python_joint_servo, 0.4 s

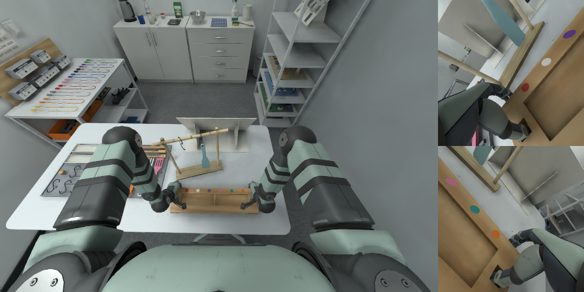R joints 89 1 10 115 16 61 7, 363 -172 30, -2 0 -100, 100 -1 -2, 60, tips 13 3 105, 20 75 106, 5 76 105, -8 34 56. L joints 89 10 1 114 -11 60 -20, 366 219 27, -1 1 -100, -100 1 1, 60, tips 13 -3 105, 20 -75 105, 5 -76 105, -9 -34 56. Torso joints 834. Base. Head 0 55. Camera 128 1 806, 57 0 -82, 0 -100 0
right.servo_j([1.553, 0.025, 0.178, 2.000, 0.278, 1.071, 0.123])
right.gripper.move(0.060)
right.move_thumb(0.013, 0.003, 0.105)
right.move_index(0.020, 0.075, 0.106)
right.move_middle(0.005, 0.076, 0.105)
right.move_ring(-0.008, 0.034, 0.056)
left.servo_j([1.556, 0.179, 0.014, 1.989, -0.199, 1.053, -0.341])
left.gripper.move(0.060)
left.move_thumb(0.013, -0.003, 0.105)
left.move_index(0.020, -0.075, 0.105)
left.move_middle(0.005, -0.076, 0.105)
left.move_ring(-0.009, -0.034, 0.056)
torso.move(0.834)
base.move(0.000, 0.000, 0.000)
head.move(0.002, 0.960)

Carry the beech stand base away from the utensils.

right.servo_j([1.540, 0.022, 0.175, 1.984, 0.274, 1.070, 0.121])
right.gripper.move(0.057)
right.move_thumb(0.013, 0.005, 0.105)
right.move_index(0.020, 0.072, 0.105)
right.move_middle(0.005, 0.072, 0.105)
right.move_ring(-0.008, 0.034, 0.055)
left.servo_j([1.553, 0.178, 0.013, 1.986, -0.200, 1.052, -0.341])
left.gripper.move(0.056)
left.move_thumb(0.013, -0.006, 0.105)
left.move_index(0.020, -0.072, 0.105)
left.move_middle(0.005, -0.072, 0.105)
